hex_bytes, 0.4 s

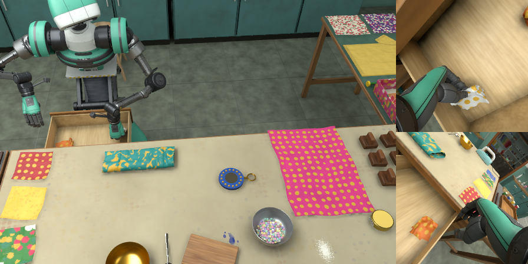R -758 1327 1241, 0 100 0, 36 0 -93, 32, tips 15 23 124, 21 70 126, 4 71 125, -13 72 122, -28 73 109. L -431 1520 1333, -6 78 62, -8 -62 78, 0, tips 15 -38 126, 22 -51 126, 4 -51 126, -12 -47 122, -28 -49 109. Base. Camera 2270, 1 75 66, 100 -1 0

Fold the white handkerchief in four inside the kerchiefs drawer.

800800800800800800A9E8008008008008008008008008008008008008008008008076DA7D38D87FF804FF2800800800800800800800800800800800800800800800800800800
